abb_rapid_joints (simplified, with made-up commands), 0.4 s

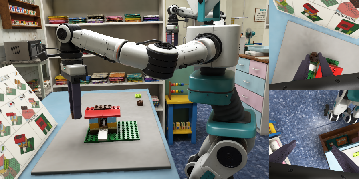R joints -7 114 30 112 -59 100 -147, 341 -377 1080, 0 0 -100, 0 100 0, 128. L joints 76 81 -61 85 -95 105 57, 408 554 959, 1 2 -100, 81 -58 0, 30. Torso joints 321. Base. Camera -87 1135 1222, 41 -88 -25, -91 -42 -3
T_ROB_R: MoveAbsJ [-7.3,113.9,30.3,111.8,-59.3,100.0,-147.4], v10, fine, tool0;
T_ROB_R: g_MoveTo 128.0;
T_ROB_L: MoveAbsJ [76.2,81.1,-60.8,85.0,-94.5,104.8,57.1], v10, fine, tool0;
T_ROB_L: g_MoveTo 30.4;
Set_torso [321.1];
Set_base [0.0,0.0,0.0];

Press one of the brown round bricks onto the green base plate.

T_ROB_R: MoveAbsJ [-7.2,113.8,30.3,111.9,-59.4,100.0,-147.4], v10, fine, tool0;
T_ROB_L: MoveAbsJ [75.2,95.4,-58.6,108.8,-83.1,105.4,55.7], v300, fine, tool0;
T_ROB_L: g_MoveTo 0.0;
Set_base [0.0,-0.1,0.0];
